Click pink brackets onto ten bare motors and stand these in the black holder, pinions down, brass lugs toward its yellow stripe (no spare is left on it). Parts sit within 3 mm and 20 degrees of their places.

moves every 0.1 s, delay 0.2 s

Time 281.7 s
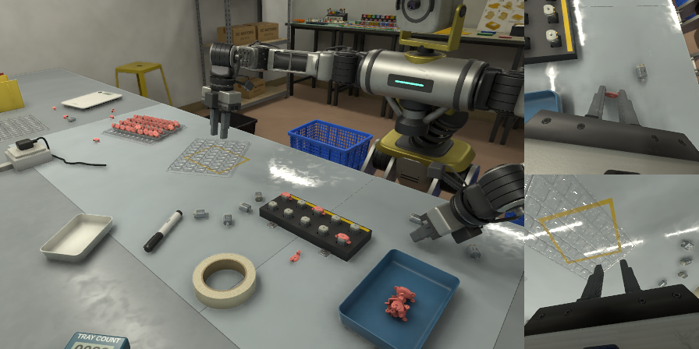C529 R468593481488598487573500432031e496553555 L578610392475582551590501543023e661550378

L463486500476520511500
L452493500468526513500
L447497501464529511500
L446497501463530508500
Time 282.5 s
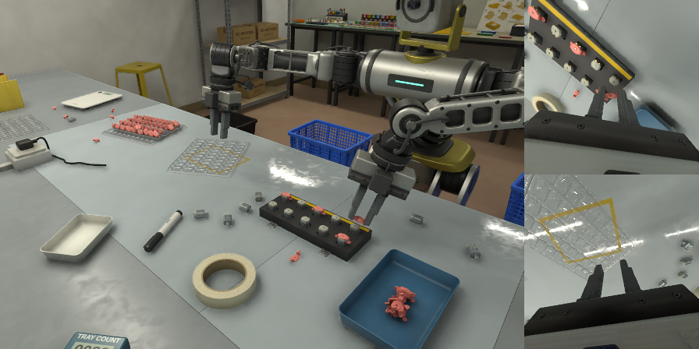C529 R468593481488598487573500432031e496553555 L541602392472595490587521456023e625535382

L473510499481515497500
L487514499490508498500
L496512499
L499508500
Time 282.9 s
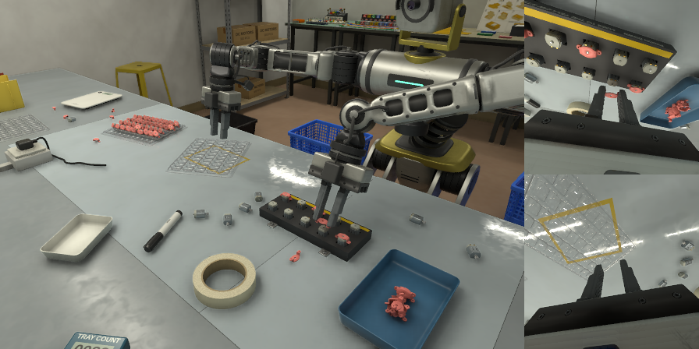C529 R468593481488598487573500432031e496553555 L528606392471591470574501432023e610534389

L500504500500500500500
hold
hold
L501500500
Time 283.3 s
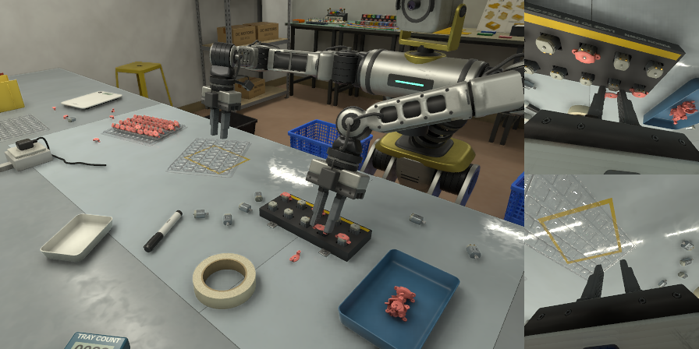C529 R468593481488598487573500432031e496553555 L528608392471591469573500432023e609535389

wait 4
L501500501
L503500502
L505500504
L505500504
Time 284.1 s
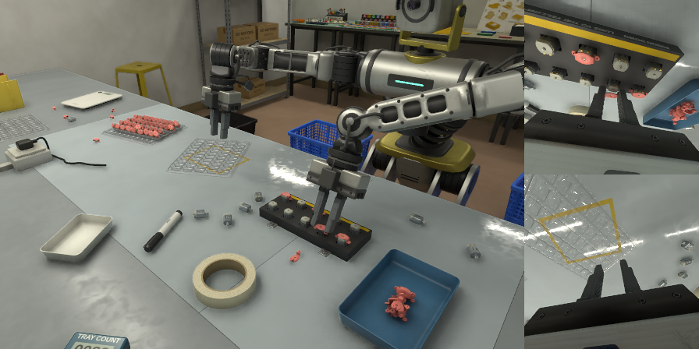C529 R468593481488598487573500432031e496553555 L529608393471591469573500432023e610535389

L503501504
L501502502
L501504501
L500504500
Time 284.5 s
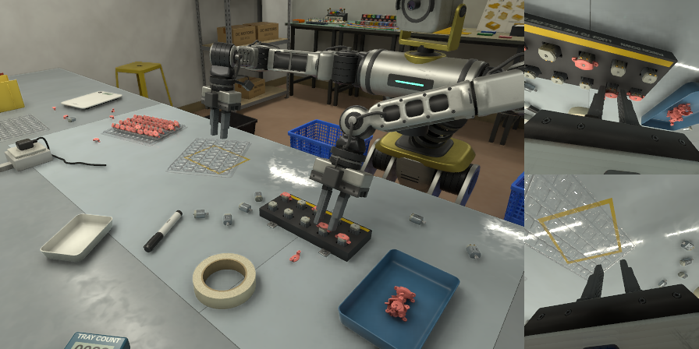C529 R468593481488598487573500432031e496553555 L530608394471591469573500432023e610535389

L500503500
L500503500
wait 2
L500505500
L499508499
L499512499
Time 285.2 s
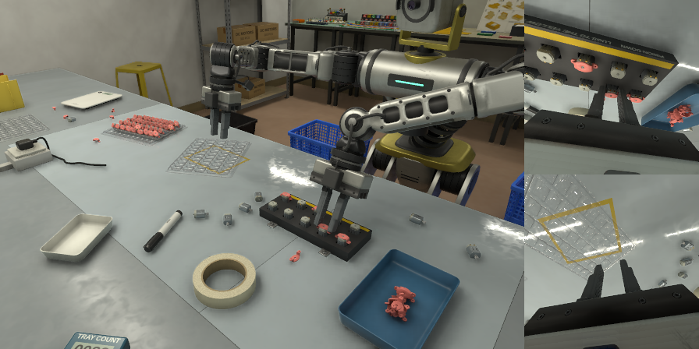C529 R468593481488598487573500432031e496553555 L530609394471590469573500432023e610535389

L499516498
L499518498
L499519498
L499520498e495506501
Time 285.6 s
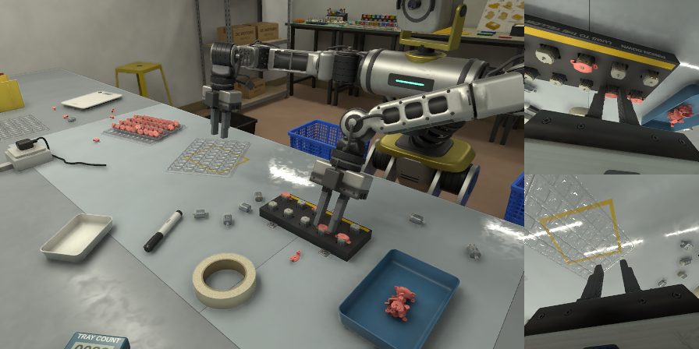C529 R468592481488598487573500432031e496553555 L530609394470590468573500432023e610536389

hold
hold
L499520498502500498500
hold
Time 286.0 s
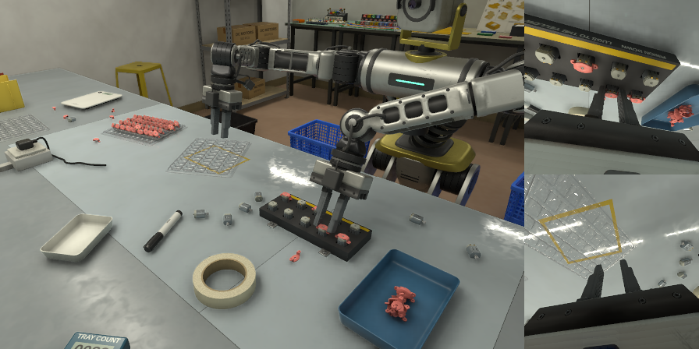C529 R468592481488598487573500432031e496553555 L530609394470589467573500432023e610535389

hold
L499517498
L499515498
L500510499
L501505500
L501500500
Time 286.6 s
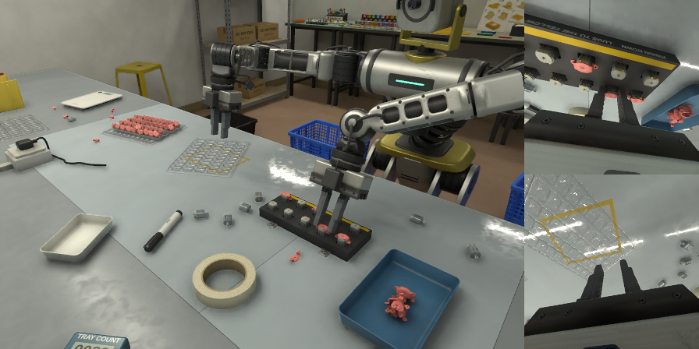C529 R468593481488598487573500432031e496553555 L530609394470590468573500432023e610535389

L501496501
L500494500
L500495500
hold
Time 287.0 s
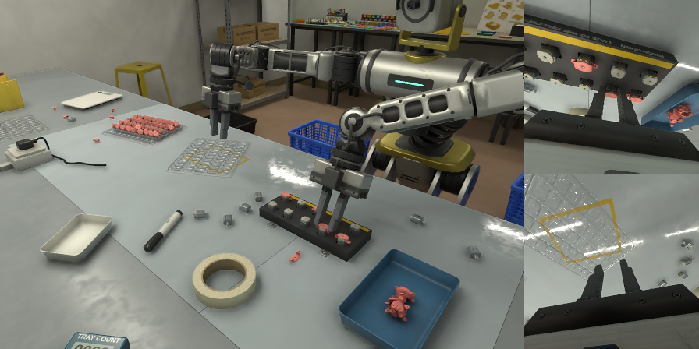C529 R468593481488598487573500432031e496553555 L530608394471591469573500432023e610534389

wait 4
L500501501
L500503501
L500505500
L501505500
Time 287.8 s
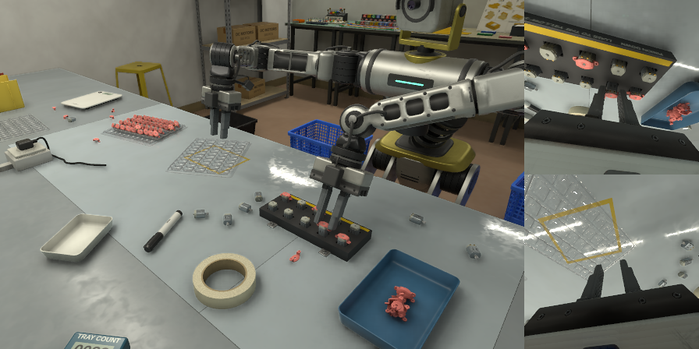C529 R468593481488598487573500432031e496553555 L530607394471591469573500432023e610534389

hold
hold
hold
L500501500500500500510
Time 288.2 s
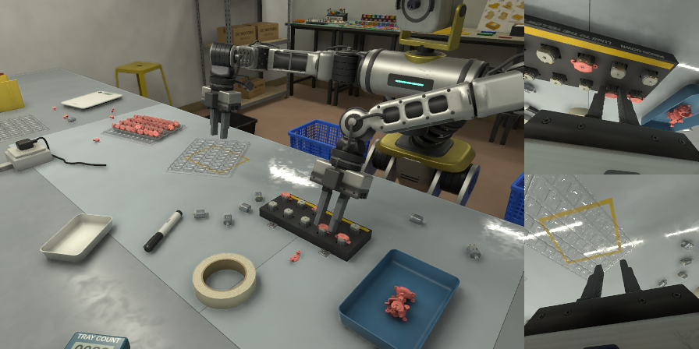C529 R468593481488598487573500432031e496553555 L530609394471590469573500432023e610535389

L500501500500500500508
hold
hold
hold
hold
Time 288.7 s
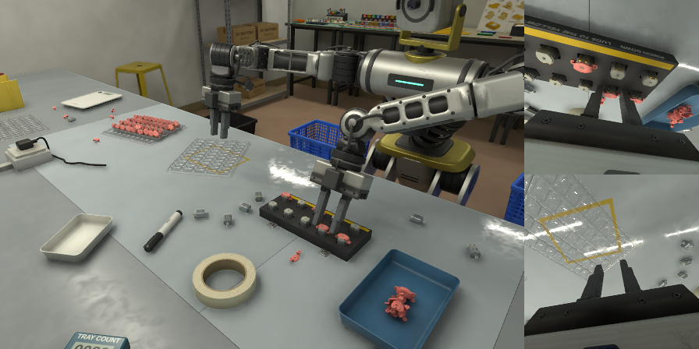C529 R468593481488598487573500432031e496553555 L530609394471590469573500432031e610535389

L500498500
L500496500
L501491497501501498500
L503485492502504496500
L506484478504510492500
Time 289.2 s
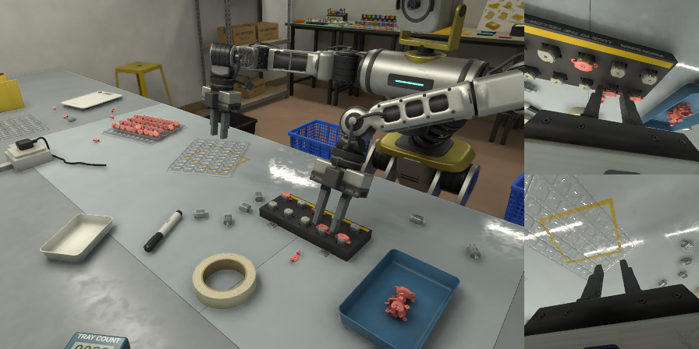C529 R468593481488598487573500432031e496553555 L530607394472591470573500432031e611534389

L511489462507517485500
L515496452510522482500
L516500450511525482500
L515502454511524484500
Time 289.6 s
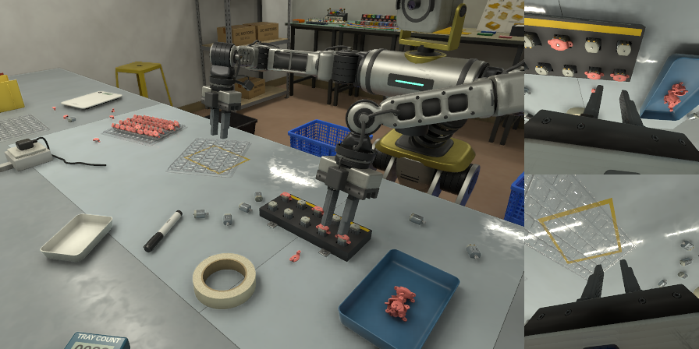C529 R468593481488598487573500432031e496553555 L534602380484597484556495417031e614537386

L511502466509518489500
L507501478506512493500
L503500489
hold
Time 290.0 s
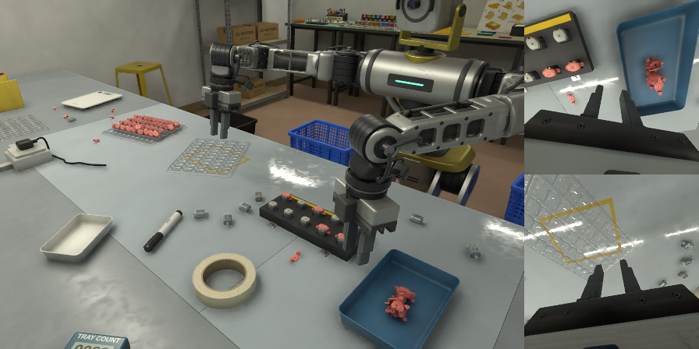C529 R468593481488598487573500432031e496553555 L539603365499600500531500405031e608544388

hold
hold
hold
hold
L502500496501506503511
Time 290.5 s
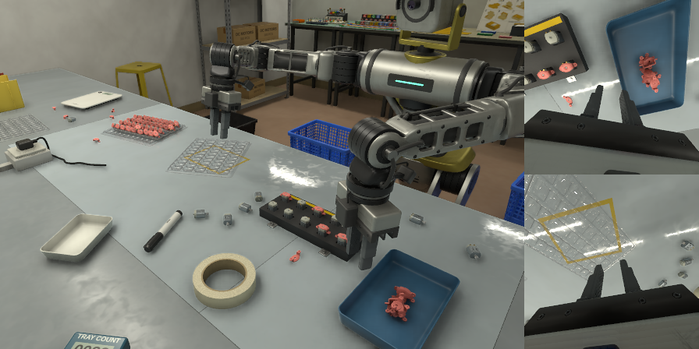C529 R468593481488598487573500432031e496553555 L540603364500600500530500405031e607545388

L505500492503513507500e515500491
L511502485505524512500e529503486
L515502480505533518500
L518503476504539522500
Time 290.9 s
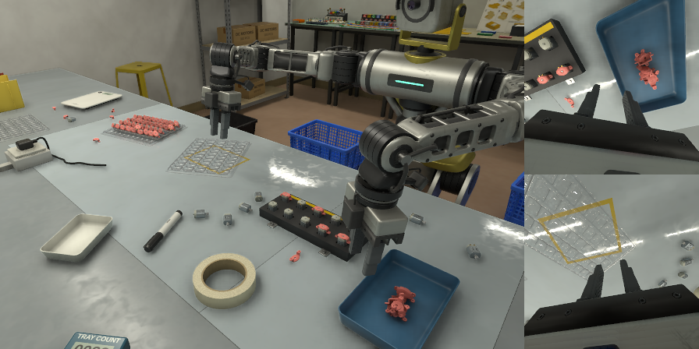C529 R468593481488598487573500432031e496553555 L542603361491599505510506401042e614545384

L519503475502541525500
L518503475500539526500
L517502477497535526500
L513502483496526520500
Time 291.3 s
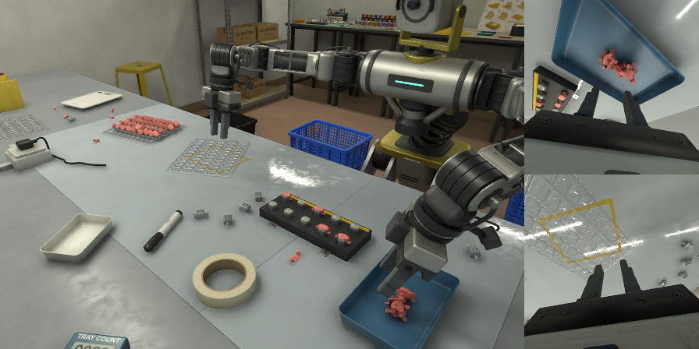C529 R468593481488598487573500432031e496553555 L550604350464591522453503412042e629554378

L508501489497516513500
L503500495499508506500
hold
hold
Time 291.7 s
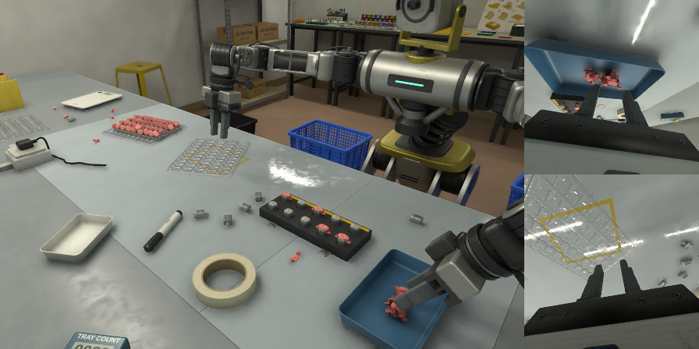C529 R468593481488598487573500432031e496553555 L554605345452583530432487428042e633559377

hold
hold
L499503501499500500500
L498506501e501498500
L497510501
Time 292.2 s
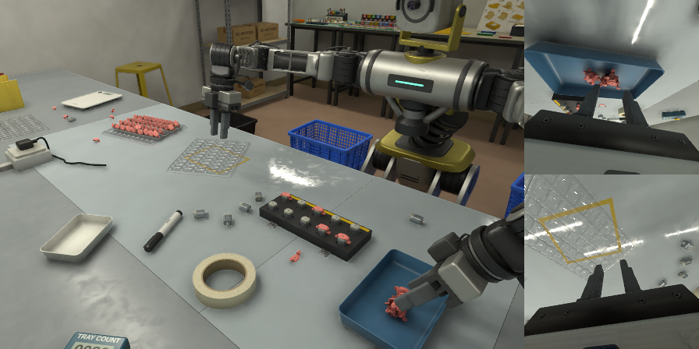C529 R468593481488598487573500432031e496553555 L553605345453583530432487428042e633559377

L496510502
L497510502
L498506502
L499503501
